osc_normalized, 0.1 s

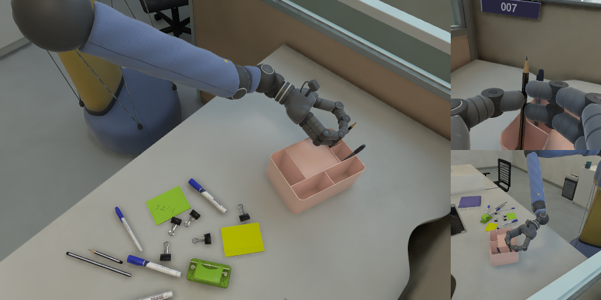R 967 -578 129, 90 -36 -24, -36 -93 5, 0, tips 0 -13 159, 15 9 160, -15 9 160. Camera 735 -1124 817, -9 53 -84, 98 17 1

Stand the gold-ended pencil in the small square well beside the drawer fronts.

[0.000, 0.000, 0.000, 0.000, 0.000, 0.000, 0.92, 0.000, -0.014, 0.001, 0.000, 0.014, 0.001, 0.000, 0.013, 0.001]
